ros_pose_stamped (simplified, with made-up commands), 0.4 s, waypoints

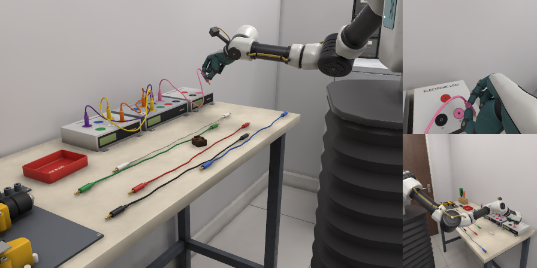R 540 -632 100, 46 11 -88, 47 -87 14, 2, tips 18 34 107, 19 57 108, 6 46 62, -10 43 56, -22 42 51. Base. Camera 231 761 390, 21 -92 -33, -97 -22 -1
pose: {position: {x: 0.5397, y: -0.6319, z: 0.0995}, orientation: {x: 0.935, y: 0.256, z: 0.244, w: 0.009}}
gripper: {position: 0.0017}
thumb: {thumb_x: 0.0181, thumb_y: 0.0343, thumb_z: 0.1067}
index: {index_x: 0.0193, index_y: 0.0565, index_z: 0.1079}
middle: {middle_x: 0.0062, middle_y: 0.0455, middle_z: 0.0620}
ring: {ring_x: -0.0101, ring_y: 0.0428, ring_z: 0.0560}
little: {little_x: -0.0220, little_y: 0.0420, little_z: 0.0510}
base: {forward: 0.0000, left: 0.0000, turn_left: 0.000}

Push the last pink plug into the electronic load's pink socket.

pose: {position: {x: 0.5662, y: -0.6320, z: 0.0996}, orientation: {x: 0.916, y: 0.168, z: 0.364, w: -0.036}}
gripper: {position: 0.0000}
thumb: {thumb_x: 0.0185, thumb_y: 0.0427, thumb_z: 0.1020}
index: {index_x: 0.0204, index_y: 0.0486, index_z: 0.1034}
middle: {middle_x: 0.0062, middle_y: 0.0450, middle_z: 0.0622}
ring: {ring_x: -0.0102, ring_y: 0.0425, ring_z: 0.0565}
little: {little_x: -0.0217, little_y: 0.0420, little_z: 0.0509}
base: {forward: 0.0000, left: 0.0001, turn_left: 0.000}
